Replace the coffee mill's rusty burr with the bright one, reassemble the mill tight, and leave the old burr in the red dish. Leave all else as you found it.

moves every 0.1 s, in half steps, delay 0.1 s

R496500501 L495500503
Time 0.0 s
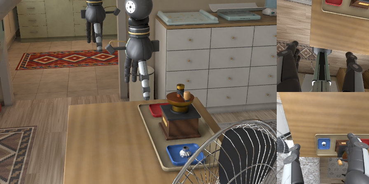C522 R499596506500600499477501597126t500425645i523574647m500574647r477574647e432509472 L459589600500600501522501403126t500576645i523426647m500426647r477426647e405501657

R496494501 L495496503
R495480503e515490511 L496482501e517488476
R495464503e515472511 L496466501e517470476
R495454503e515464511 L495454503e515460475
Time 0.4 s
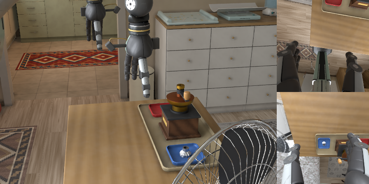C522 R499593506500600499477501597126t500425645i523574647m500574647r477574647e431508471 L459586600500600501522501403126t500576645i523426647m500426647r477426647e405499657

R495452503e515464513 L494452504e513460475
R494452504e515464513 L495452503e515462473
R494464504e517470512 L495466503e519468475
R497480503e518482508 L497482501e521480475
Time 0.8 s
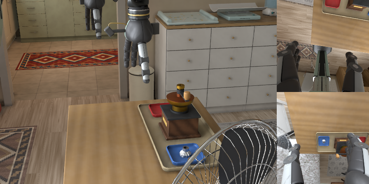C522 R499583506500600499477501597126t500425645i523574647m500574647r477574647e431498472 L458575600500600501522501403126t500576645i523426647m500426647r477426647e405489657

hold
hold
L495502503
hold
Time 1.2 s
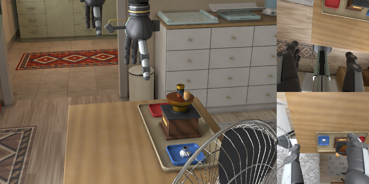C522 R499582506500600499477501597126t500425645i523574647m500574647r477574647e432495471 L459574600500600501522501403126t500576645i523426647m500426647r477426647e405486657

hold
B501498506
B505494520
B509489538
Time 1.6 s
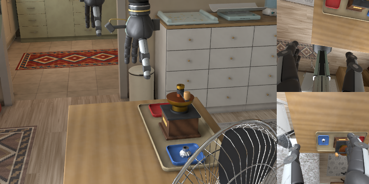C522 R500581508501600499475501597126t500425645i523574647m500574647r477574647e432495472 L458574601500600501524501403126t500576645i523426647m500426647r477426647e405486657

B513485551
B514484555
B512486550
B509490537
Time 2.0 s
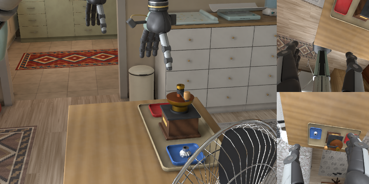C522 R515582528500600499461501592126t500425645i523574647m500574647r477574647e451495481 L460574614499600501538501408126t500576645i523426647m500426647r477426647e398486660

B505495520
hold
hold
hold
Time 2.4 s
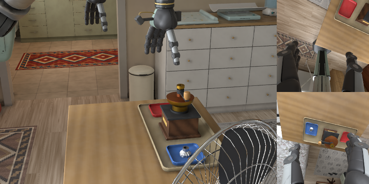C522 R518581535501600499456501590126t500425645i523574647m500574647r477574647e460494487 L458574618500600501543501410126t500576645i523426647m500426647r477426647e394486662

hold
hold
hold
hold
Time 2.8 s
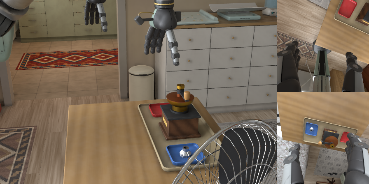C522 R519582535500600499456501590126t500425645i523574647m500574647r477574647e460495487 L459574618500600501543501410126t500576645i523426647m500426647r477426647e394486662

hold
hold
hold
R496500499
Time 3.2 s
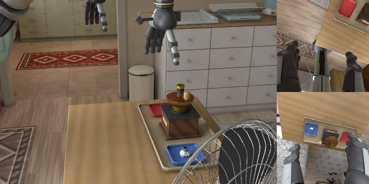C522 R518581535501600500456501590126t500425645i523574647m500574647r477574647e460494487 L458574618500600501543501410126t500576645i523426647m500426647r477426647e394486662

R499500497
R497496495501502498500
R497492491503504497500
R499490483503504497500
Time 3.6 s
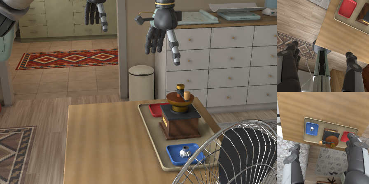C522 R519581534501600500457501590126t500425645i523574647m500574647r477574647e460495486 L459574618500600501543501410126t500576645i523426647m500426647r477426647e394486662

R501488477503504497500e500500500
R504486476505506497500e497498497
R503482473506508496500e495502490
R505482468508508494500e493504483
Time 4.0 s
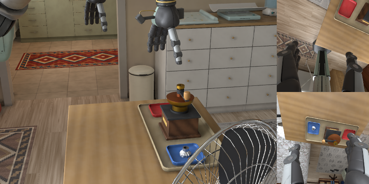C522 R521578529504600503461498592126t500425645i523574647m500574647r477574647e457493482 L459574618500600501543501410126t500576645i523426647m500426647r477426647e394486662

R504482463508508494500e492504480
R503480461510510495500e491504478
R501482458512510496500e487506475
R499484458512510496500e486508472
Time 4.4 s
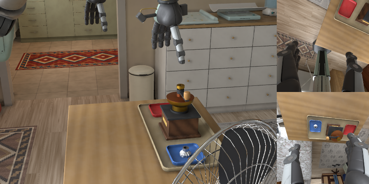C522 R523574521508599510467493594126t500425645i523574647m500574647r477574647e451493474 L459574618500600501543501410126t500576645i523426647m500426647r477426647e394486662

R499484458513512494500e485510470
R499486460515512494500e485514470
R495488458516510495500e484518467
R494492460518510496500e482522466
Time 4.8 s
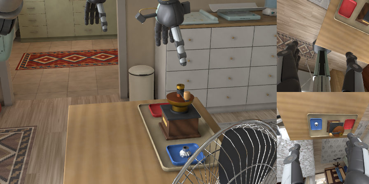C522 R524571512513597521474483595126t500425645i523574647m500574647r477574647e444495464 L459574618500600501543501410126t500576645i523426647m500426647r477426647e394486662

R493496464521510494500e484526467
R493500470521508494500e484530465
R491502476523508495500e488534466
R489506482525506496500e487540468
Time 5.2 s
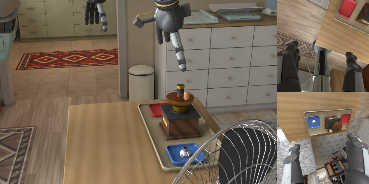C522 R524570504518592535480469593126t500425645i523574647m500574647r477574647e437501453 L459574618500600501543501410126t500576645i523426647m500426647r477426647e394486662

R488510492527504496500e491544472
R487512502528504497500e494546475
R486514510528502497500e497546478
R487514521528498497500e504552482
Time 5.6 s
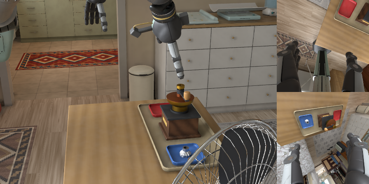C522 R523572503522582552482451585126t500425645i523574647m500574647r477574647e431511443 L459574618500600501543501410126t500576645i523426647m500426647r477426647e394486662

R486514535530496498500e511554487
R487514546530496498500
R487514552529496501500
R485522556528500510500e532574500
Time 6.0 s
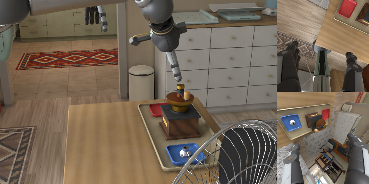C522 R522574512521568570479433571126t500425645i523574647m500574647r477574647e428523438 L459574618500600501543501410126t500576645i523426647m500426647r477426647e394486662

R486534554527506522500e542588506
R486542554525510534500e552590513
R484548560521512543500e557590525
R483548568516512547500e564586534
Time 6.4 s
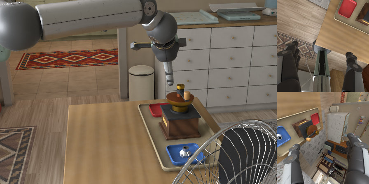C522 R520582524512556582498418557126t500425645i523574647m500574647r477574647e433536438 L459574618500600501543501410126t500576645i523426647m500426647r477426647e394486662

R481544576511508548500e569580546
R480532586508504545500e573564554
R476528589502504545500e573548558
R473522592498502544500e576534563
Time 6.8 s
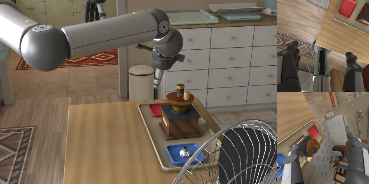C522 R517590542497552586532419550126t500425645i523574647m500574647r477574647e444549445 L459574618500600501543501410126t500576645i523426647m500426647r477426647e394486662

R472516590493500540500e574522569
R471510585487498538500e572504575
R470506583484498535500e569492576
R469502578481498532500e564484579
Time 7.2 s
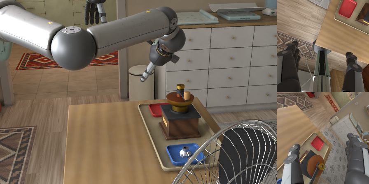C522 R511594561480554582554436555126t500425645i523574647m500574647r477574647e457552457 L459574618500600501543501410126t500576645i523426647m500426647r477426647e394486662

R470498570478500528500e561478577
R473494561473502525500e552466579
R474494552470502521500e549456580
R479492544469504517500e542448575
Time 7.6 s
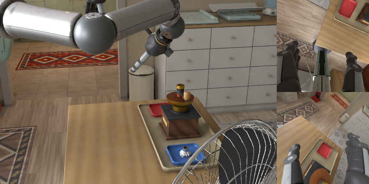C522 R506594575468563571565460565126t500425645i523574647m500574647r477574647e468547471 L459574618500600501543501410126t500576645i523426647m500426647r477426647e394486662

R485492533466508512500e534446568
R489492521465510509500e526442568
R492494510464514507500e519442563
R501496498463516502500e513442561
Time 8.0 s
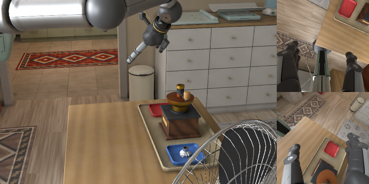C522 R504592581466576555572484567126t500425645i523574647m500574647r477574647e474535484 L459574618500600501543501410126t500576645i523426647m500426647r477426647e394486662

R506498487463518498500e507444553
R511496479463522496500e502446549
R516492472464524494500e501448549
R519488468466522493500e497450546
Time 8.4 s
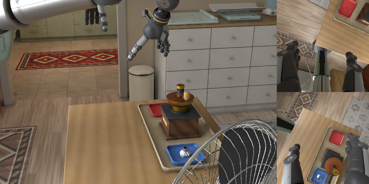C522 R507592576474589537582500557126t500425645i523574647m500574647r477574647e475522492 L459574618500600501543501410126t500576645i523426647m500426647r477426647e394486662

R520486465469522492500e494452542
R518482464473522491500e494458538
R518480464476522490500e492462535
R518478466478522490500e492466535
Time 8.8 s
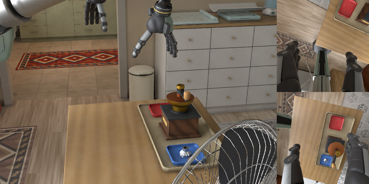C522 R513588568485597520591506542126t500425645i523574647m500574647r477574647e472511498 L459574618500600501543501410126t500576645i523426647m500426647r477426647e394486662

R518476466478522490500e492472535
R515478469482518490500e495478532
R511480472486514491500e496482526
R510480476488514492500e496484526
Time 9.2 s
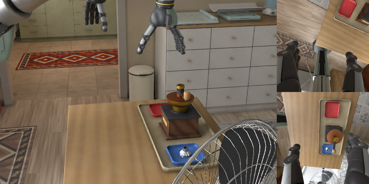C522 R518584560494600507596504526126t500425645i523574647m500574647r477574647e469503501 L459574618500600501543501410126t500576645i523426647m500426647r477426647e394486662

R507482479490512492500e498490525
R503486484491510495500e501496523
R501492492495506496500e505500523
R499496496
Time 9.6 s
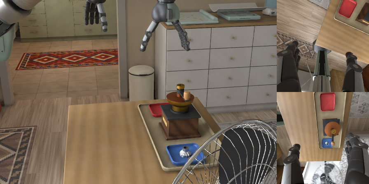C522 R521580556499600501598501518126t500425645i523574647m500574647r477574647e467498503 L459574618500600501543501410126t500576645i523426647m500426647r477426647e394486662

R496498499498502499500
R494500500
R493500502500500500500
hold
hold
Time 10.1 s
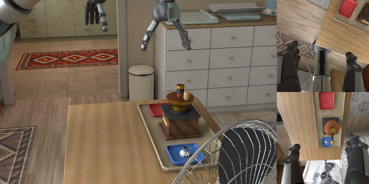C522 R521579555500600500599500517126t500425645i523574647m500574647r477574647e466497503 L459574618500600501543501410126t500576645i523426647m500426647r477426647e394486662

hold
R493502502
R491502503
hold
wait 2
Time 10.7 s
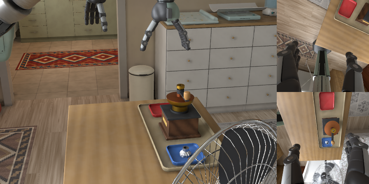C522 R521579556500600500599500517126t500425645i523574647m500574647r477574647e466497503 L459574618500600501543501410126t500576645i523426647m500426647r477426647e394486662

R494502500t500503500i500497500m500497500r500497500 L498504499t500496500i500504500m500504500r500504500
Rt500507500i500493500m500493500r500493500 L501506496499498497500t500495500i500505500m500505500r500505500
R496504501t500510500i500490500m500490500r500490500 L503510492497496497500t500495500i500505500m500505500r500505500
R497506503500502500500t500511500i500490500m500490500r500490500 L505512491495496496500t500496500i500504500m500504500r500504500
R499508504t500509499i500490499m500490499r500490499 L510516489494494494500t500496500i500505500m500505500r500505500
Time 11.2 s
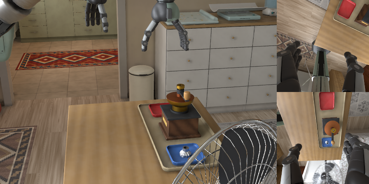C522 R521580555500600500599500517118t500431646i523567647m500567647r477567647e466497503 L460575617501600500544500410122t500571645i523431647m500431647r477431647e395487662

R499508502500502500500t500507500i500490500m500490500r500490500 L515520486492492491500
R501510503500504500500t500506500i500489500m500489500r500489500 L519524481491492490500t500497500i500504500m500504500r500504500
R501512503500504500500t500506500i500489500m500489500r500489500 L523528476489490490500t500497500i500504500m500504500r500504500
R504514501500504500500t500507500i500489500m500489500r500489500 L525530475487490487500t500497500i500504500m500504500r500504500
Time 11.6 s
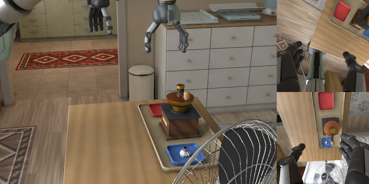C522 R522582556500600500599500515096t500440646i523554647m500554647r477554647e467498503 L464579614507600495548492413113t500567645i523436647m500436647r477436647e397491665

R504516501500506500500t500508499i500489500m500489500r500489500 L525530477487490487500t500497500i500504500m500504500r500504500
R503518503500506500500t500509499i500489500m500489500r500489500 L524528479489488488500t500497500i500504500m500504500r500504500
R505520504500506500500t500509500i500488500m500488500r500488500 L525528477489488488500t500497500i500504500m500504500r500504500
R508520503500506500500t500510500i500488500m500488500r500488500 L523528474489490488500t500496500i500504500m500504500r500504500
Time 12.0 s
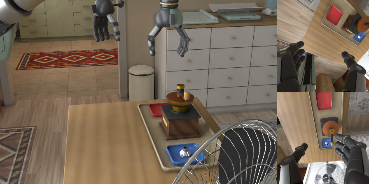C522 R524585556500600500599500511075t500448645i523541647m500541647r477541647e469500505 L471586608516598487554480418105t500564646i523441647m500441647r477441647e401497668

R508522503500506500500t500510500i500495500m500495500r500495500 L523530476489490490500i500504500m500504500r500504500
R508524503500508500500t500510500i500495500m500495500r500495500 L525530475487490489500t500496500i500504500m500504500r500504500
R508524503501508498500t500510500i500496500m500496500r500496500 L525528477487488487500t500496499i500504500m500504500r500504500
R508524503499508497500t500511500 L525530477489488488500t500496499i500504500m500504500r500504500
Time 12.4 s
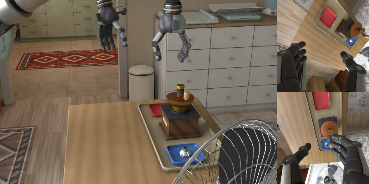C522 R527590557499600500600501506055t500459645i523532647m500532647r477532647e470504506 L477592602525595480558469425096t500560646i523446647m500446647r477446647e404504669

R508524503498508499500t500504499i500497499m500497499r500497499 L523530476489490488500t500496500i500505500m500505500r500505500
R507522504500508500500t500514497i500491498m500491498r500491498 L525528475489490488500t500496500i500505500m500505500r500505500
R508522503500506500500t500502500i500499500m500499500r500499500 L525530477489490488500t500496500i500505500m500505500r500505500
R508520503500506500500t500503500i500500501m500500501r500500501 L525532475487488487500t500496500i500505500m500505500r500505500
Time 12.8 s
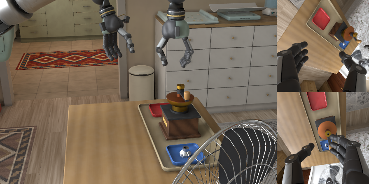C522 R530595557500600500600500500041t500468644i523526646m500526646r477526646e472507509 L484598596535590475561458433087t500555645i523451647m500451647r477451647e408511669

R506520502500506500500t500499501i500504501m500504501r500504501 L523530474487488487500t500496500i500505500m500505500r500505500
R503518503500506500500 L523528476489490488500t500496500i500505500m500505500r500505500
R501516503500506500500 L523528476489490488500t500495500i500505500m500505500r500505500
R502514501 L525530477489488488500t500495500i500505500m500505500r500505500e527540475
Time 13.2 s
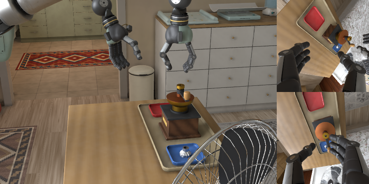C522 R533599558500600500600500496039t500470645i523527647m500527647r477527647e474510511 L491605590545585471562447442077t500551645i523456647m500456647r477456647e412519669

R502512501500504500500 L525532475489488490500t500495500i500505500m500505500r500505500
R499512502500504500500 L525530475489490490500t500495500i500505500m500505500r500505500
R497510501500504500500 L525530477487490487500t500496500i500505500m500505500r500505500
R497508501 L525530477487490487500t500495500i500505500m500505500r500505500
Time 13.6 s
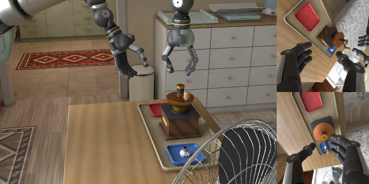C522 R534602558500600500600500493040t500470645i523528647m500528647r477528647e475512512 L497611584554578468562438452067t500546645i523462647m500462647r477462647e415527666

R496506501 L523530476489490488500t500495500i500505500m500505500r500505500
R496504501500502500500 L523530476489488488500t500495500i500505500m500505500r500505500
L523530474489488488500t500495500i500505500m500505500r500505500
R494502500 L522526478491490490500t500495500i500505500m500505500r500505500
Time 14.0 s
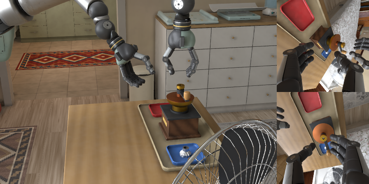C522 R535603558500600500600500491040t500470645i523528647m500528647r477528647e475513513 L504618578563570467560429463056t500541645i523467647m500467647r477467647e418537664

L516522482492492491500t500495500i500505500m500505500r500505500
L513516487492494491500t500495500i500505500m500505500r500505500
L508514490494496494500t500495500i500505500m500505500r500505500
L504508493t500495500i500505500m500505500r500505500
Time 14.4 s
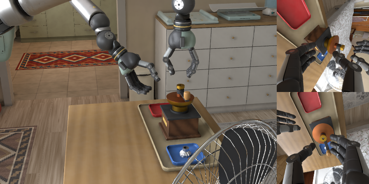C522 R535603558500600500600500491040t500470645i523528647m500528647r477528647e475513513 L509623574570564467557423471046t500536645i523473647m500473647r477473647e420545660

L502508494499498497500t500495500i500505500m500505500r500505500
L501502498499498497500t500495500i500505500m500505500r500505500
Lt500494500i500505500m500505500r500505500
Lt500494500i500505500m500505500r500505500
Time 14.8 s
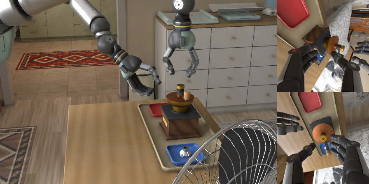C522 R535603558500600500600500491040t500470645i523528647m500528647r477528647e475513513 L511624572571562467556421474035t500531645i523479647m500479647r477479647e421547659

L495500503t500494500i500505500m500505500r500505500
Lt500494500i500505500m500505500r500505500
Lt500494500i500505500m500505500r500505500
L495500503t500494500i500506500m500506500r500506500
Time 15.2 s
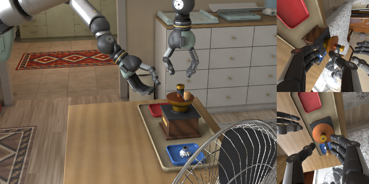C522 R535603558500600500600500491040t500470645i523528647m500528647r477528647e475513513 L510624573572561467555421474023t500525645i523484647m500484647r477484647e421547659

L493500502t500494500i500506500m500506500r500506500
L493500502t500494500i500506500m500506500r500506500
Lt500494500i500506500m500506500r500506500
Lt500494500i500505500m500505500r500505500
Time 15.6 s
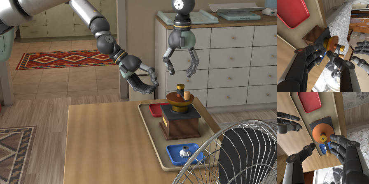C522 R535603558500600500600500491040t500470645i523528647m500528647r477528647e475513513 L510624573572561467556421474010t500518645i523491647m500491647r477491647e421547660

Lt500494500
R494502500500502500500 L500504500t500494500
R494508500500506500500 L506510496t500494500
R494516498500512500500e508520522 L516522489500502500500t500494500
